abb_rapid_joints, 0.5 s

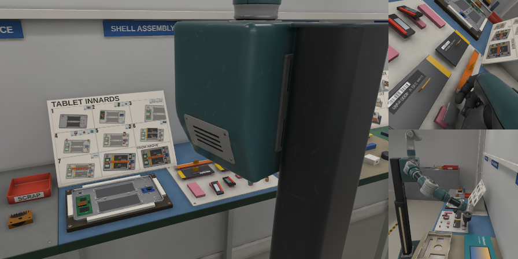R joints 61 63 -93 63 134 -59 -102, 491 -376 6, 0 -1 -100, 18 98 -1, 22, tips 16 21 106, 17 72 108, 6 44 74, -10 40 66, -21 40 59. Torso joints 760. Base. Camera -290 382 530, 74 -57 -35, -61 -79 0
MoveAbsJ [61.3,62.8,-93.0,63.2,133.8,-58.9,-102.1], vmax, fine, tool0;
g_MoveTo 21.8;
Set_thumb [16.4,21.2,106.3];
Set_index [16.5,72.4,107.8];
Set_middle [6.3,43.6,74.2];
Set_ring [-10.1,40.3,66.0];
Set_little [-21.2,39.6,59.2];
Set_torso [760.3];
Set_base [0.0,0.0,0.0];

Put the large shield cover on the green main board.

MoveAbsJ [61.3,62.9,-93.0,63.4,133.7,-58.9,-102.1], vmax, fine, tool0;
g_MoveTo 12.4;
Set_thumb [17.4,26.2,106.3];
Set_index [17.3,63.6,107.8];
Set_middle [6.3,43.6,74.3];
Set_ring [-10.1,40.3,65.8];
Set_little [-21.7,39.4,59.2];
Set_base [-0.2,-0.1,0.0];
